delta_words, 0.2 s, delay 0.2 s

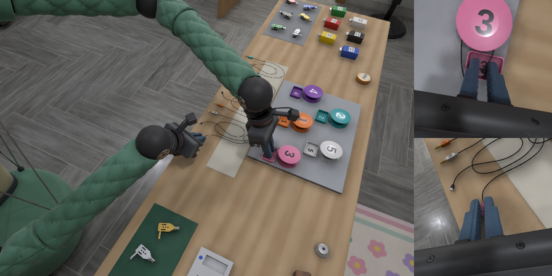R 3 723 561, 54 62 57, 72 0 -69, 7. L 208 713 509, 34 93 -17, -44 0 -90, 13. Camera 739, 3 79 61, 100 -3 0

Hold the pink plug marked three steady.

R left 1 near 1 tipaway 0 open 13 L right 1 up 10 tipaway 0
